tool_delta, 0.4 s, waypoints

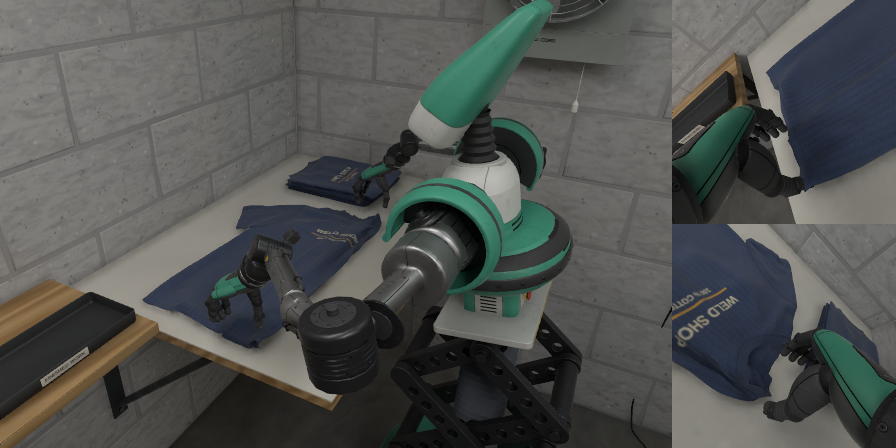R 117 693 1451, 3 100 -1, -90 4 43, 69, tips 15 5 124, 21 88 125, 4 88 125, -12 89 121, -27 90 109. L -190 693 890, 4 100 2, 89 -3 -46, 69, tips 15 -5 124, 21 -89 126, 4 -88 125, -13 -89 121, -27 -88 110. Base. Camera 1563, 1 47 88, 100 -1 0

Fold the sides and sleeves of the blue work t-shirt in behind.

R502527479497501495501t500500500i500500500m500500500r500500500l500502499 L505475479504500500501t500501500i500499500m500500500r500501500l499497499 B500500500
